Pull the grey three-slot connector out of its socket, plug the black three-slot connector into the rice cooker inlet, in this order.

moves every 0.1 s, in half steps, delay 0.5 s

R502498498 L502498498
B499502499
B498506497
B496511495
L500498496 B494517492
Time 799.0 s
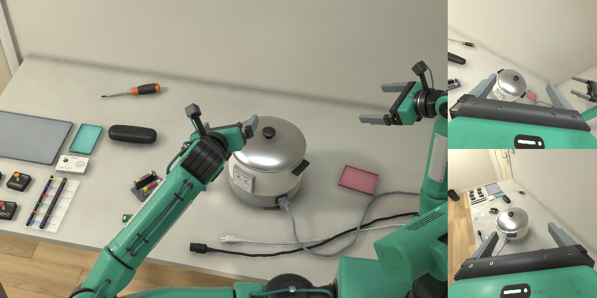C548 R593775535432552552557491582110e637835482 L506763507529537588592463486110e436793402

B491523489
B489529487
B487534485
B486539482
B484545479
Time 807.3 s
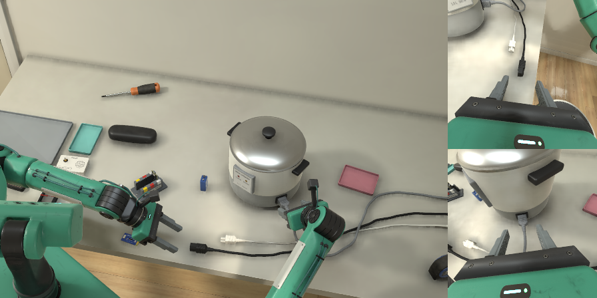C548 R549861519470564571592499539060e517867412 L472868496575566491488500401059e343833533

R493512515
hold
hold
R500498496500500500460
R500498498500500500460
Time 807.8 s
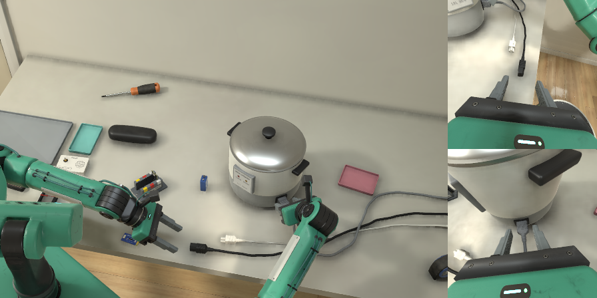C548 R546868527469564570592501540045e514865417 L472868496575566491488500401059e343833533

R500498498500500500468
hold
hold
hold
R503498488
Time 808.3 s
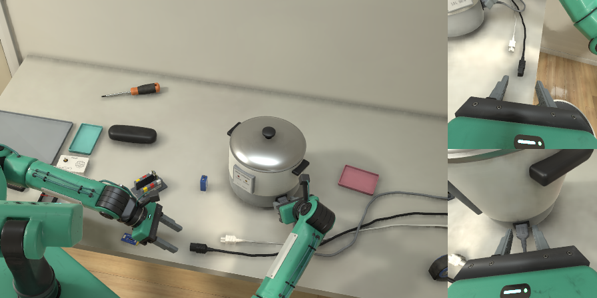C548 R545869530469564570592501540032e513865418 L472868496575566491488500401059e343833533

R508498479
R511498469
R515498461
R516496454
R517496458
R508498479
hold
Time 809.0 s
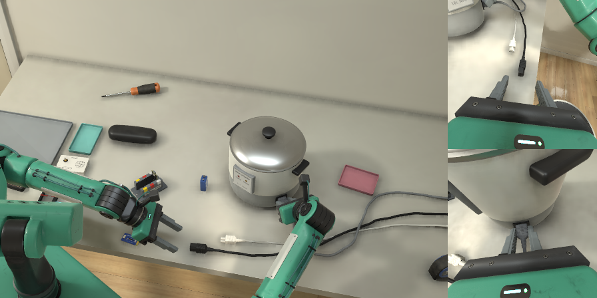C548 R545870530469564571592501540025e513866417 L472868496575566491488500401059e343833532

hold
hold
R500496496
hold
R510502501500504500500
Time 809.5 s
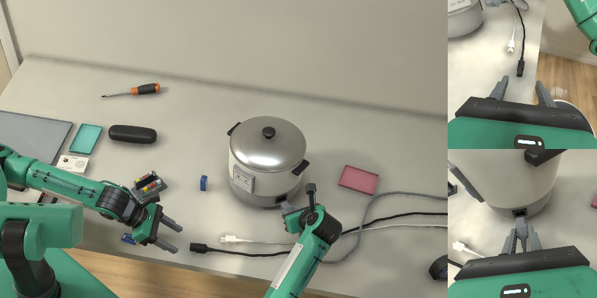C548 R549869521469564570592501540025e515868413 L472868495575566491488500401059e344833532

R527508508502512500500
R537512513502518498500
R537518513502520498500
R529522510500514498500
R514530503500508500500
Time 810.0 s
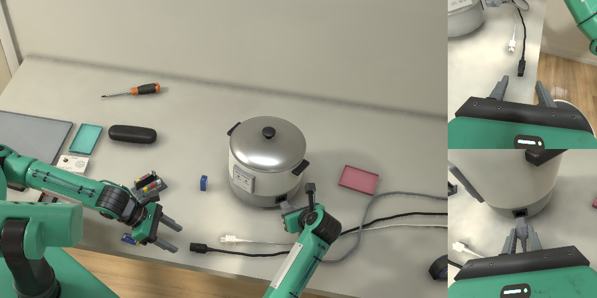C548 R548869522469564570592501540025e515868413 L472868496575566491488500401059e343833533

R506524499500504500525
hold
R500500498
hold
hold
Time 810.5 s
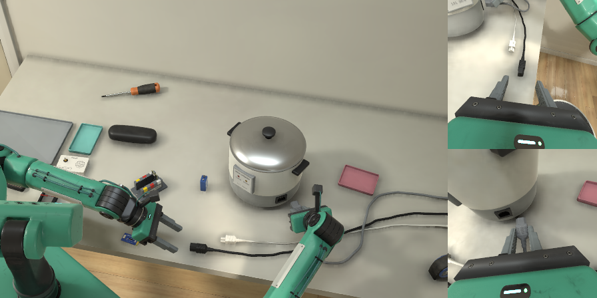C548 R556874525479564574596500528025e514867414 L472868496575566491488500401059e343833533

hold
R503470488 L512512497500500500495
R504440476502498500500 L526524496500500500489
R497412466506494497500 L534532495
R487406463512486495506e521494488 L534532497500500500495
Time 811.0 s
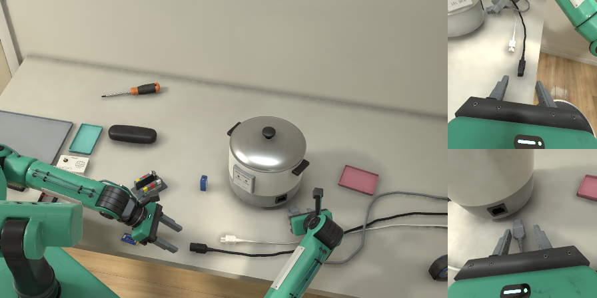C548 R557877525480564574597500526050e514868413 L472868496575566491488500401059e343833533

R473410464515480491500 L530530497
R465420467519474488500 L526524496
R459428471521472488503 L516512497
R461436471521472490504
R466448477517478492500 L500498498
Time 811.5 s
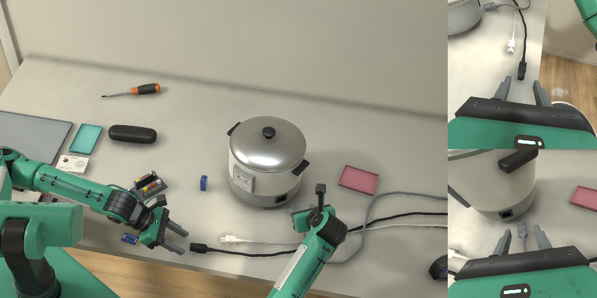C548 R557867521479563575596499528050e515868412 L476872496575566491488500401048e348836532

R474462482514484495500
R487478489508490497500
hold
R500496498
L500498498500500500460
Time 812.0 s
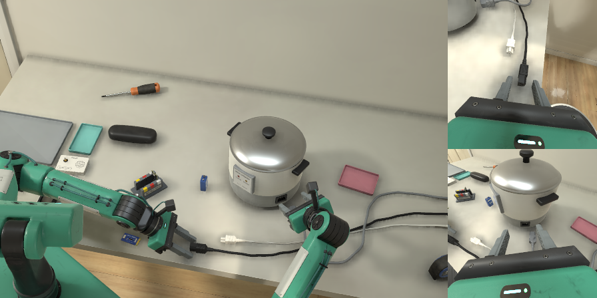C548 R548846513467552579586483548060e518868409 L482878495575566491488500401043e353840532

L500498498500500500460
L500498498500500500471
hold
hold
hold
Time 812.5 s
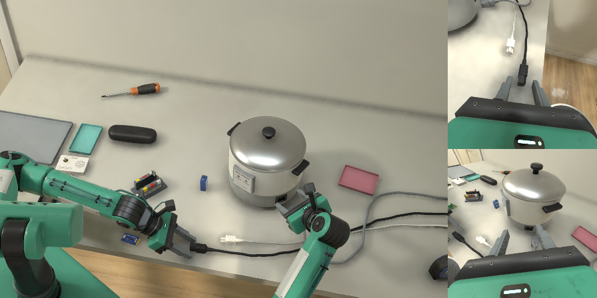C548 R545842511463549579583479551060e518868409 L482878495575566491488500401040e353840532

R485492487506494496500
R468486477511486493500 L500494498500500502500
R455480466515478491500 L502472498494500504500
R446476460519474490500 L504446496486500505500
R442476457521472488500 L508426495477498508500
R440476457521472488500 L512422495471498513500
R442474457521472488500 L518434494469498515500
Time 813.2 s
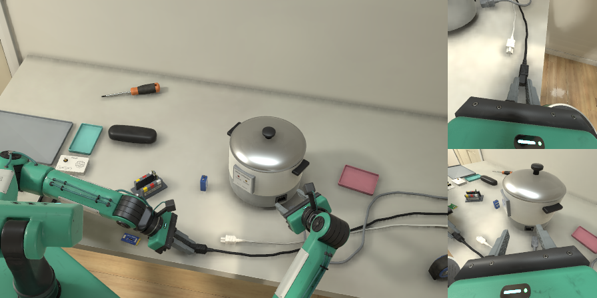C548 R544841511463548579582477552060e518869408 L482878495575566490488500401015e353840532

R442476455521472488500 L519448492469498513500
R442478455521472488500 L519460492467496513500
R442482457521470488500 L519464492467496513500
R446494458521470488500 L519468492467496513500
R451512462521472490500 L519468492467496513500
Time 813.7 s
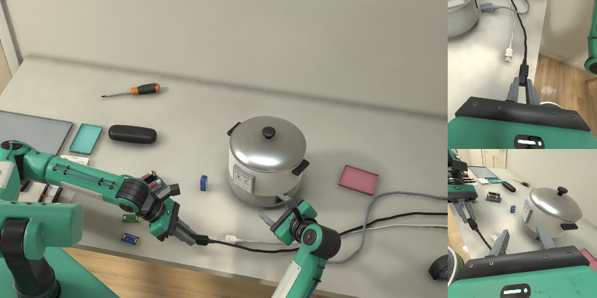C548 R531836501450539577566460563060e514874403 L483864495570568481489484402015e357832536

R457536466521472490500 L519470492469496513500
R463550471521472490500e485522461 L519470492471498511500
R474552478515478491500e502514454 L515478493477498508500
R483542483511484493500e505510463 L510484495484498505500
R491524491 L504492496492498503500
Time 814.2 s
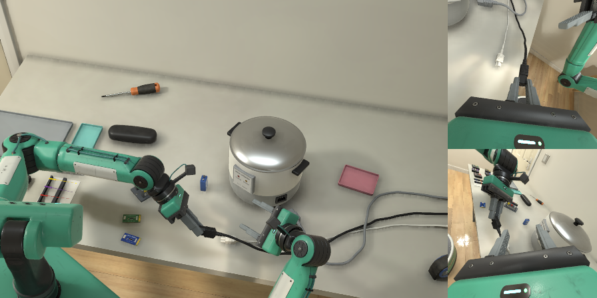C548 R518831491437532570546443568060e511878399 L488854493563569464495458409015e365828538

hold
R498498498
L500498498500500500500
R496500498500500500495
R485506509
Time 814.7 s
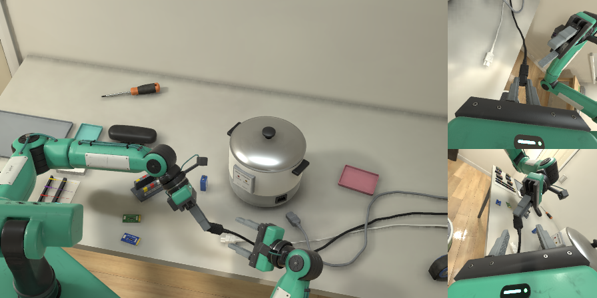C548 R509842484425527560526429565060e508883389 L492848492558564449502436423015e371829538

R472510520500500500491
R464514525 L498498500
R462514525500498500497
R466514523
R470510521502500500500
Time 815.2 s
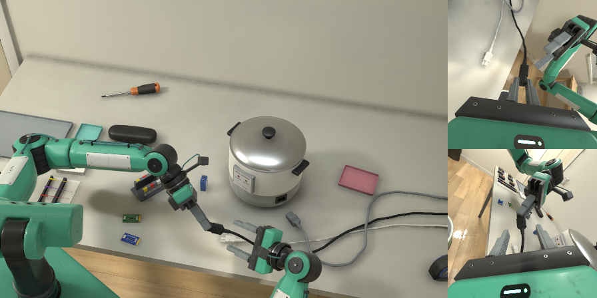C548 R507844484424527559524427564055e508884389 L493847492557563448503435424015e371829538

R483506511
hold
hold
R500498498500500500460
R500498498500500500460
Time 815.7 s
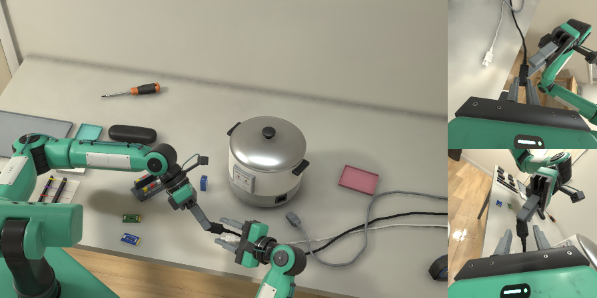C548 R499848490423527558523427565046e503885391 L493847492557563448503435424015e371829538

R500498498500500500464
hold
hold
hold
L500498498500500500530
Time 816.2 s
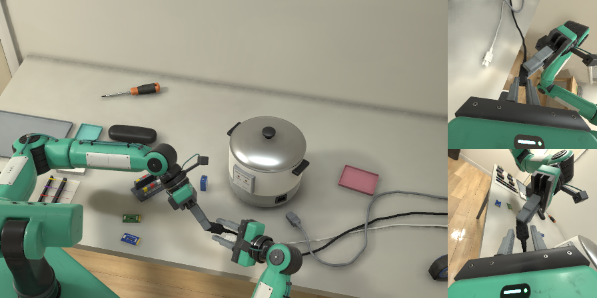C548 R497849492423527559524427564036e502885392 L493847492557563448503435424015e371829538

hold
hold
hold
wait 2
L492490501
L479474510
